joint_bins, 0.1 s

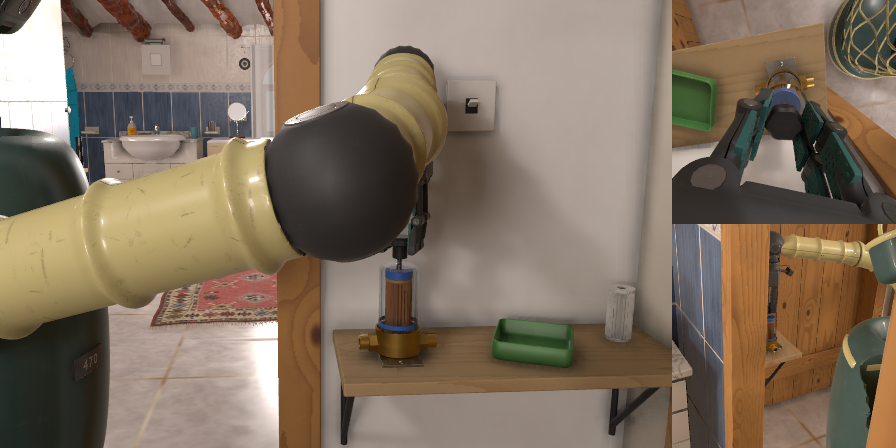R joints 106 5 101 97 107 100 -165, 565 241 999, 0 0 -100, -98 17 0, 33. Torso joints 441. Camera 665 -703 1194, -20 96 -18, 98 20 0

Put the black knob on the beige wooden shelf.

128 128 128 128 128 128 127 55 128
